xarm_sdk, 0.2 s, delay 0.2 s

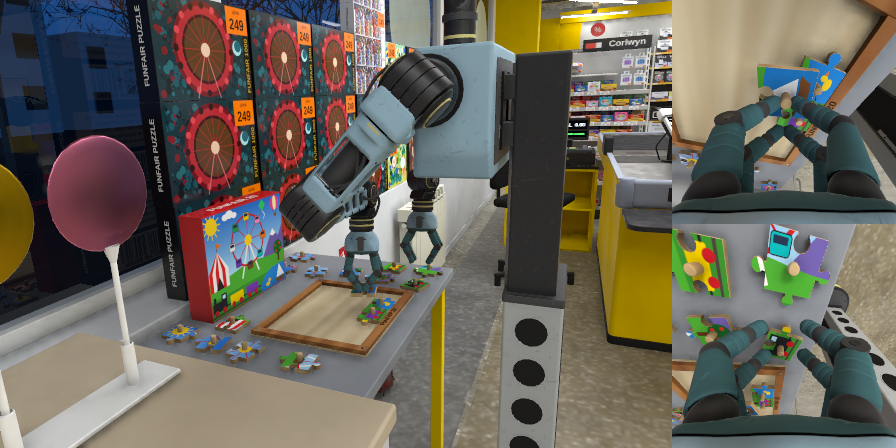R 209 -289 66, -1 15 -99, -100 -10 0, 32, tips 19 -24 131, 19 24 131, -19 23 131, -19 -23 131. L 282 -30 73, -4 14 -99, -95 -32 0, 7, tips 19 13 131, 19 -10 131, -19 -6 130, -19 6 130. Base. Camera -156 1012 518, 42 -87 -25, -90 -42 -5
right.set_servo_cartesian([208.6, -288.7, 66.4, -180.0, 8.5, -84.4])
right.set_gripper_position(245)
right.move_thumb(18.6, -24.2, 130.8)
right.move_index(18.6, 24.2, 131.2)
right.move_middle(-18.6, 23.2, 130.6)
right.move_ring(-18.6, -23.4, 130.7)
left.set_servo_cartesian([282.0, -30.3, 72.9, -179.9, 8.3, -71.2])
left.set_gripper_position(56)
left.move_thumb(18.5, 13.3, 130.9)
left.move_index(18.6, -10.2, 131.4)
left.move_middle(-18.6, -6.5, 130.3)
left.move_ring(-18.6, 6.3, 130.3)
base.move(0.0, 0.0, 0.0)

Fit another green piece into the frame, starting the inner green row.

right.set_servo_cartesian([201.2, -338.4, 59.0, -180.1, 8.1, -85.3])
right.set_gripper_position(244)
right.move_thumb(18.6, -24.5, 130.8)
right.move_index(18.6, 24.5, 131.1)
right.move_middle(-18.6, 23.1, 130.4)
right.move_ring(-18.6, -23.3, 130.5)
left.set_servo_cartesian([244.3, -99.0, 70.1, -180.0, 7.9, -83.5])
left.set_gripper_position(0)
left.move_thumb(18.5, 4.6, 127.8)
left.move_index(18.6, 3.0, 125.4)
left.move_middle(-18.6, 3.9, 125.3)
left.move_ring(-18.6, -3.3, 125.3)
base.move(-0.1, -0.1, 0.0)
